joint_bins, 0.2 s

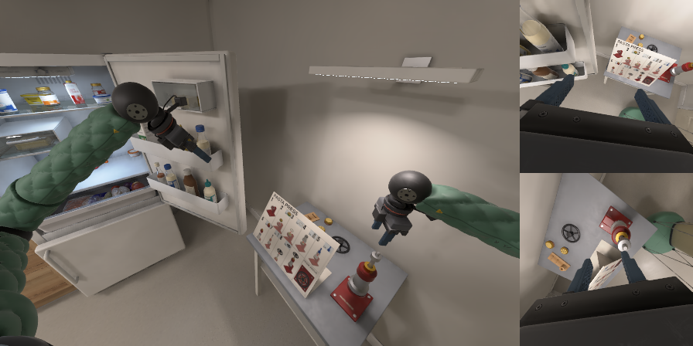R joints 58 64 -59 129 -103 98 148, 599 -303 1197, 6 -2 -100, -100 -4 -6, 52. L joints 49 64 -19 134 -99 93 20, 616 322 1438, 52 -28 -81, -56 -82 -8, 110. Torso joints 905. Base. Camera 147 18 1685, 83 16 -54, 19 -98 0

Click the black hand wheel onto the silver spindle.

132 121 117 113 110 120 93 121 128 128 128 128 128 128 128 255 128 128 128 128
